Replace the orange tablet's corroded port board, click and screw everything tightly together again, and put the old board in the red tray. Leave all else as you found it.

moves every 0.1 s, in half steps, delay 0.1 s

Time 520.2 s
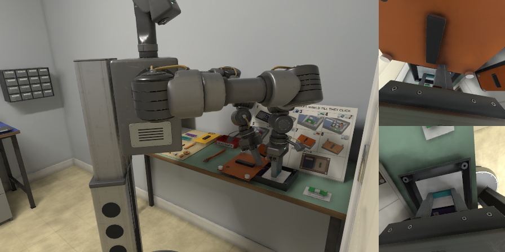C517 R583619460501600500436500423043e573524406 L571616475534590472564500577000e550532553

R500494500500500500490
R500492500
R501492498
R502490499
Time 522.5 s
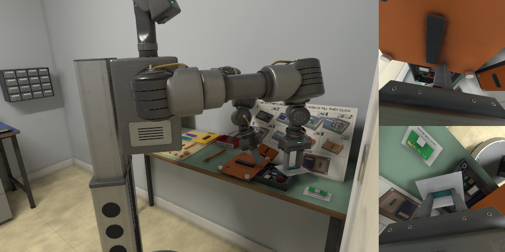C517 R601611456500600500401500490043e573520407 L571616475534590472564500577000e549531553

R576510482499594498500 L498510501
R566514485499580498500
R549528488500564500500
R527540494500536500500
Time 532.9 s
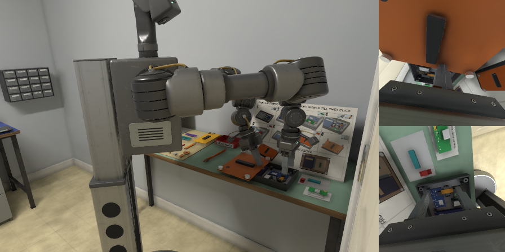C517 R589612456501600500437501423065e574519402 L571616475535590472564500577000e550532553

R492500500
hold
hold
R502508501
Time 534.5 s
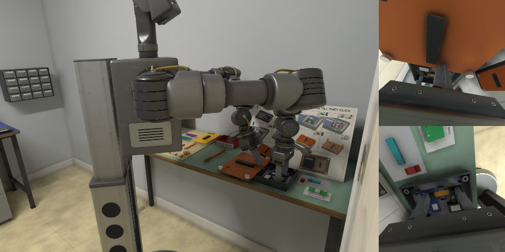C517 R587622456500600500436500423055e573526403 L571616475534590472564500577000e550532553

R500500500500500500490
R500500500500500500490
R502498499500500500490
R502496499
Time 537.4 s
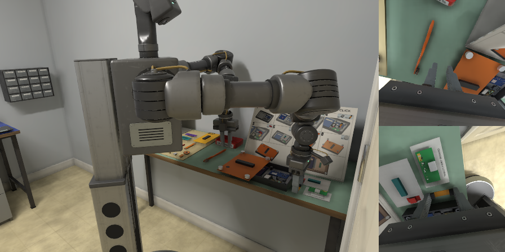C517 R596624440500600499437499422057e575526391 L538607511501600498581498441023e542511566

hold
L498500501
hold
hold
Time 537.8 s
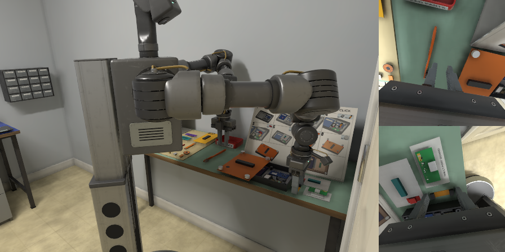C517 R596624440500600499437499422065e575526391 L537607513500600500577500436023e542510567

hold
hold
hold
R498500499
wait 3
R500496500
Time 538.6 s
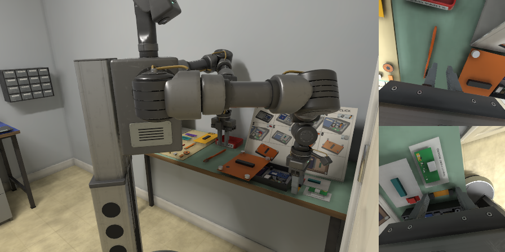C517 R596624440500600499437499422065e575526391 L537607513500600500577500436023e542510566

R500490500
R500482500
R498476501
R500466500
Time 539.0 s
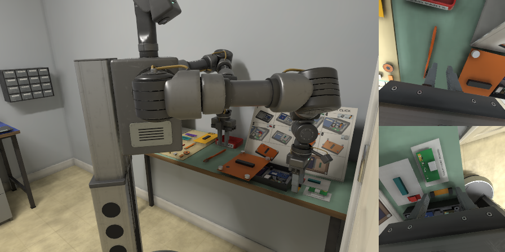C517 R596620440500600499437499422065e575524390 L537607513500600500577500436023e542510566

R497460503502492499493
R480464518500458500500e500460506
R462472534500420500484e496454528
R449482546500396500500e495462539
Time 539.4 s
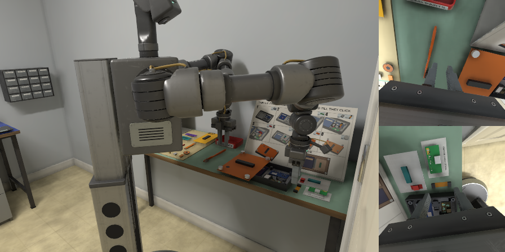C517 R592613444500600500463500407049e575516392 L537607512499600500577500436023e542510566

R445492547500390500492
R447498547500388500500
R448500544500388500493
R450498543500396500500
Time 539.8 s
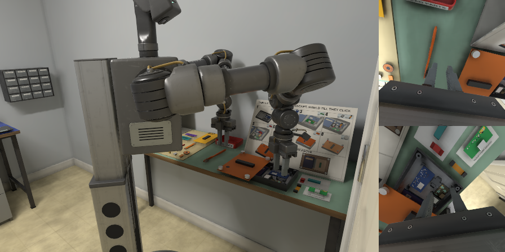C517 R581612454500600500544500410034e573511402 L537607513499600500577500436023e542510566

R455500538501410502500
R474500524501444502500e490484532
R492500509500480500500e494490516
hold
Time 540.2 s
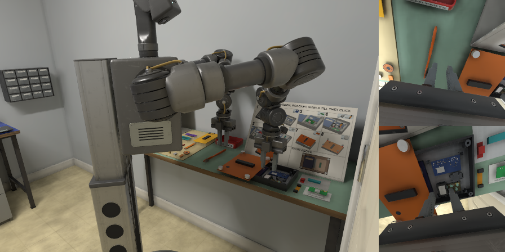C517 R574612459500600500577500437034e571508408 L536607513500600500577500436023e542510566

hold
hold
hold
R498506501
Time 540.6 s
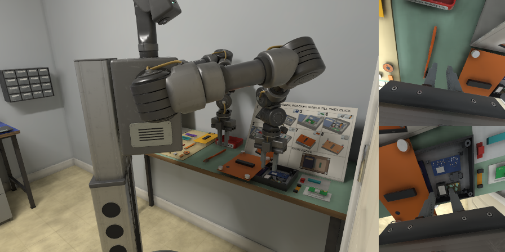C517 R575612459500600500577500436034e571508408 L537607513500600500577500436023e542510566

R498514501
R500528500
R500536500
R499532498
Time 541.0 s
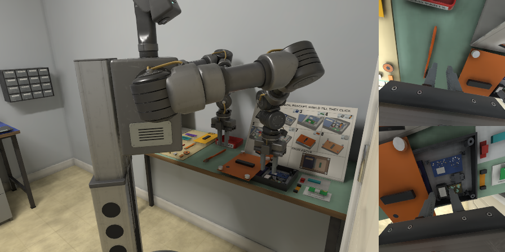C517 R574617459500600500577500436034e572512409 L537607513500600500577500436023e542510566

R499524498
R500516500
R500508500
hold
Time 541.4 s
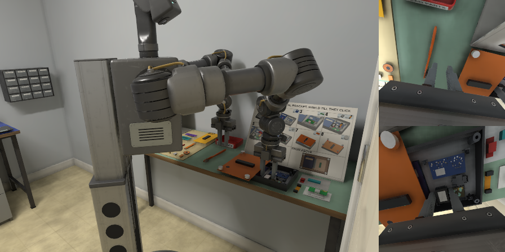C517 R575621459500600500577500436034e572515410 L537607513500600500577500436023e542510566

R500502500
R500500500500498500466
hold
R500500500500500500500
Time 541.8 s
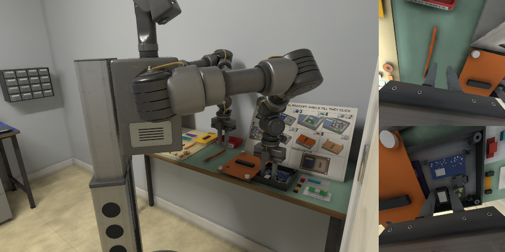C517 R575621459500600500577500437028e572515410 L537607513500600500577500436023e542510566

hold
hold
hold
R500492500
R500482500
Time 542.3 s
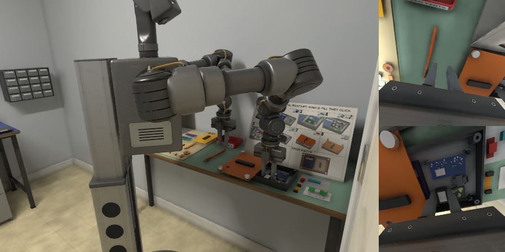C517 R575621459500600500577500436027e572515410 L537607513500600500577500436023e542510566

R500468500
R494456502
R474458512
R451468525
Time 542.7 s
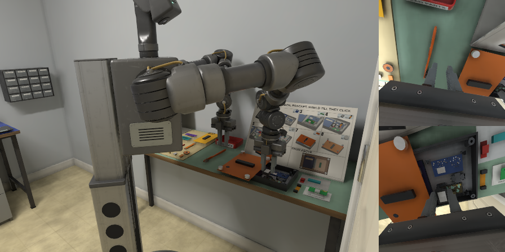C517 R573613460500600500577500436027e571509409 L537607513500600500577500436023e542510566

R431484534
R424494539
R429504535
R443512527
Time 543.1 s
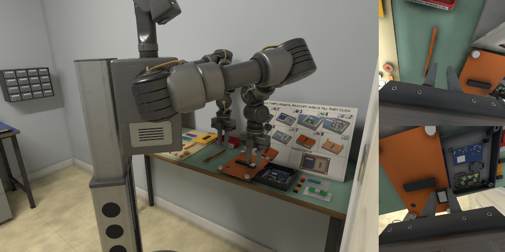C517 R558611468500600500577500436027e569509417 L537607513500600500577500436023e542510566

R468520513e493512525
R488524503
R500518500
R500510500500502500510
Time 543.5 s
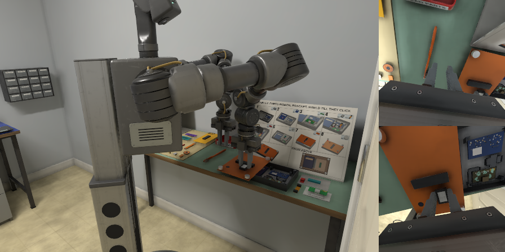C517 R554615469500600500577500436027e568512421 L537607513500600500577500436023e542510566

R500504500500502500507
hold
hold
hold
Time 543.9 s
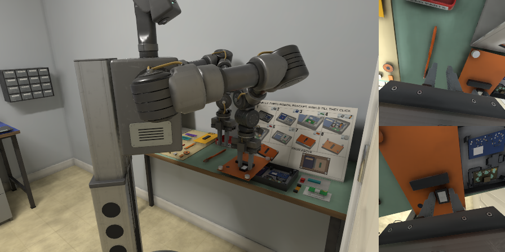C517 R554616469500600500577500436034e568512421 L537607513500600500577500436023e542510566

hold
R500496500
R500492500
R500486500
R503480497
R530470487
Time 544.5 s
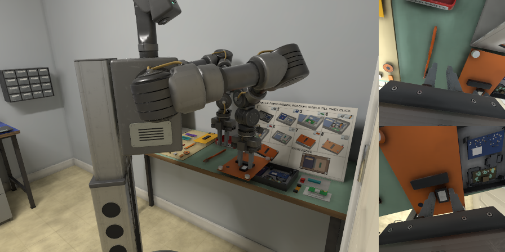C517 R554614469500600500577500436034e568510420 L537607513500600500577500436023e542510566

R560464477 L503500495
R588462464 L517502472
R608464456 L536504446
R617466452 L557506415
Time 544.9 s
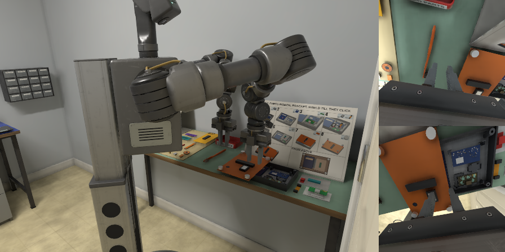C517 R568606464500600500577500436034e570504410 L539608509499600500577500436023e545511561

R620464453 L570508395
R616466454e501476473 L574508387
R616464454 L575508385499500498500
R612466455 L575508385e529504383
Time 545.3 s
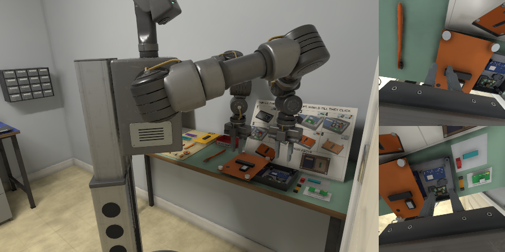C517 R593599454500600500577500436034e570499404 L554609487499600500577501436023e554513538

R606468457 L576510387
R588474466e499510513 L576508389
R562480478e501518512 L571508392
R530490489e500510508 L558506413
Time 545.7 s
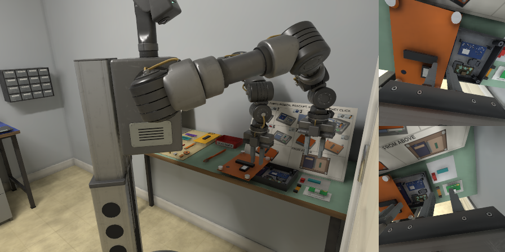C517 R614593446499600500577500436034e570501405 L569611463499600500577501436023e557516513

L542504438
R500500500 L522502469
L508500491
L502500501
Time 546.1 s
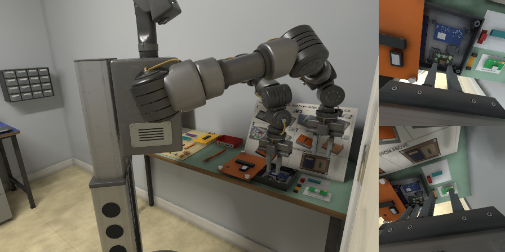C517 R616592445500600500577500436034e570502406 L577612451499600500577500436023e557517503

hold
hold
hold
L498508501
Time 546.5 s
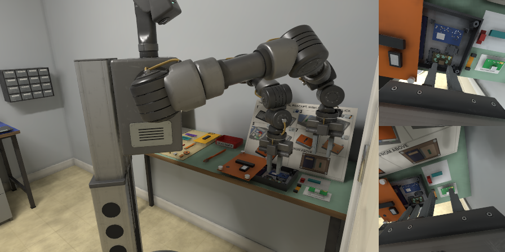C517 R616592445500600500577500436034e570502406 L577612452500600500577500436023e557517503

L499520502
L500532500
L500536500
L500532500
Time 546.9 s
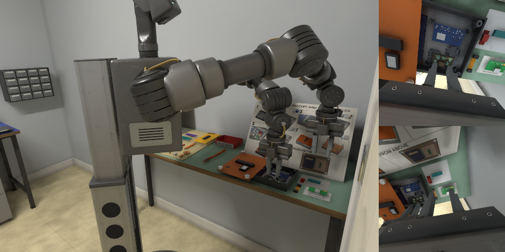C517 R616592445500600500577500436034e570502406 L577617452500600500577500436023e557521503

L500524500
L500516500
L498510501
hold
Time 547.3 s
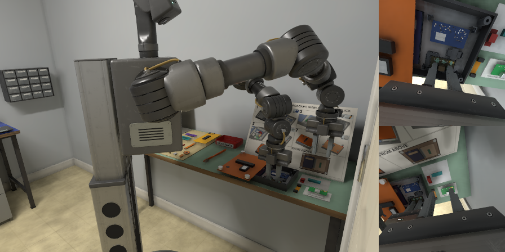C517 R616592445500600500577500436034e570502406 L577622452500600500577500436023e557524502

L500500500
L500498500500500500477
hold
L500500500
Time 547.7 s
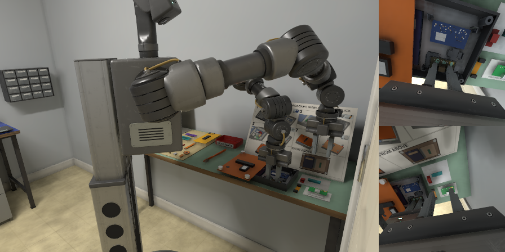C517 R616592445500600500577500436034e570502406 L577622452500600500577500436015e557524502

hold
hold
L500500500
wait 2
L500496500
L500490500
L500484500
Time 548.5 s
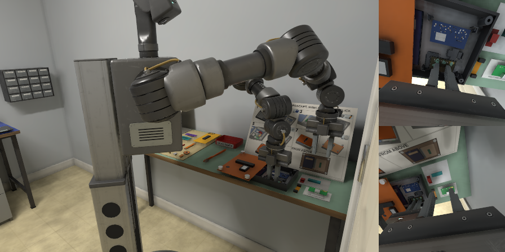C517 R616592445500600500577500436034e570502406 L577621452500600500577500436015e557524502

L500478500
L498470501
L495464506
L480464531500496500500
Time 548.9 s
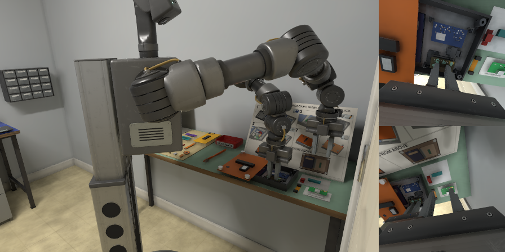C517 R616592445500600500577500436034e570502406 L577616452500600500577500436015e557519504

L459470562500490500500e503470570
L443482591500482500500
L429494608501476502500
L422500614501474502500
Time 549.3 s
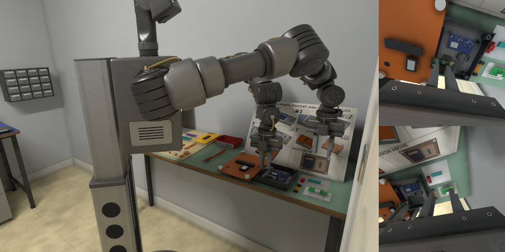C517 R616592445500600500577500436034e571501406 L568611466501600500583499444015e557516523

L425500615501474502500
L425502615501474502500e472498614
L423502616501474502500e464496614
L424500620501472502500e455496617
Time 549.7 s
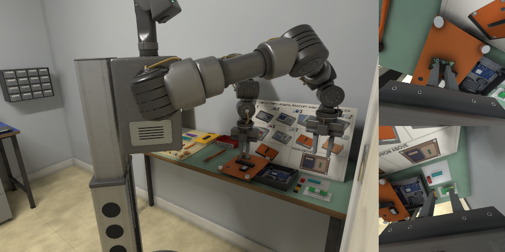C517 R616592445500600500577500436034e570502406 L552611490501600500592499461015e552516548

L431500622501474502500
L447500628501474502500
L467500630501476502500
L494500633500480500500
